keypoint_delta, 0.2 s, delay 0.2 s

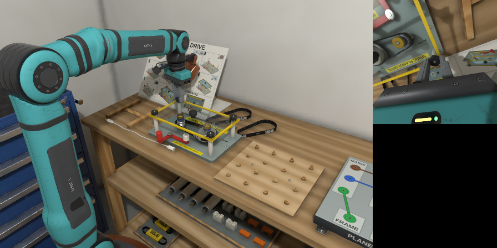R -53 512 1067, 0 100 0, -65 -1 76, 25. Camera 612, -2 51 86, 100 5 0

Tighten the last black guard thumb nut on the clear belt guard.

R498500500466500515538500484
